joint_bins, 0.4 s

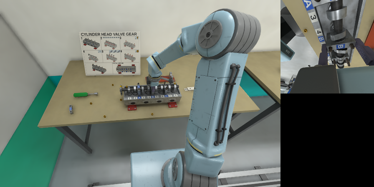R joints 15 28 30 116 -34 48 -74, 498 61 129, 0 0 -100, 100 0 0, 62. Torso joints 489. Base. Camera 17 178 672, 64 -5 -76, -8 -100 0

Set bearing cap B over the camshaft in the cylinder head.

128 128 128 128 128 128 128 255 128 128 128 128
